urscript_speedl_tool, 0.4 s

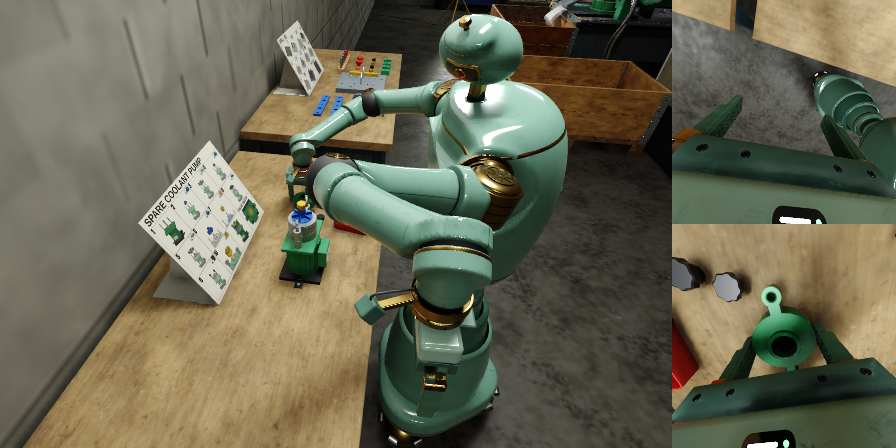R -101 832 1178, 0 100 0, -99 0 15, 78. L 126 493 308, 0 100 0, 10 0 99, 110. Base. Camera 853, 1 63 78, 100 -2 0

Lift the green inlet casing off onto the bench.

speedl(in_tool([0.000, 0.002, -0.004, 0.00, 0.00, 0.00]), a=5) # right
rq_move(10) # right
speedl(in_tool([0.000, 0.000, 0.000, 0.00, 0.00, 0.00]), a=5) # left
rq_move(0) # left
set_base([0.000, 0.000, 0.000])
